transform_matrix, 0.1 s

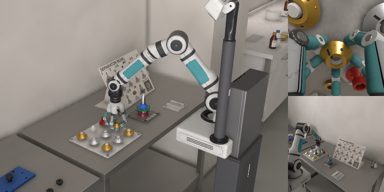R 540 236 912, 0 0 -100, 100 1 0, 53, tips 0 -34 146, 33 -11 146, 21 28 146, -21 28 146, -33 -11 146. Base. Camera -699 1648 2007, 54 -72 -44, -80 -60 1
matrix: -0.007 1.000 0.002 0.540 1.000 0.007 0.002 0.236 0.002 0.002 -1.000 0.912; gripper: 0.053; thumb: 0.000 -0.034 0.146; index: 0.033 -0.011 0.146; middle: 0.021 0.028 0.146; ring: -0.021 0.028 0.146; little: -0.033 -0.011 0.146
base: 0.000 0.000 0.000

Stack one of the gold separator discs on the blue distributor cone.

matrix: -0.007 1.000 0.001 0.539 1.000 0.007 0.002 0.233 0.001 0.001 -1.000 0.943; gripper: 0.039; thumb: 0.000 -0.025 0.142; index: 0.019 -0.006 0.140; middle: 0.012 0.016 0.140; ring: -0.012 0.016 0.140; little: -0.019 -0.006 0.140
